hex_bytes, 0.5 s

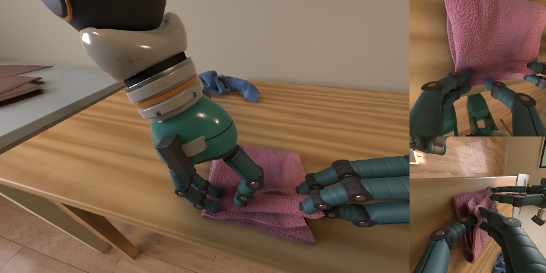R 142 180 92, -79 58 22, -56 -82 14, 0, tips 0 -10 147, 12 6 149, -12 6 148. L 30 195 104, 39 92 -11, 89 -40 -23, 20, tips 0 19 145, 12 -18 147, -12 -18 147. Base. Head 14 39. Camera 230, 0 63 78, 100 0 0

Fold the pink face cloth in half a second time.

81584B7BE800800800FFF800800800800800800800800800800800800800800800D32800800800800800800800800800800800800800800
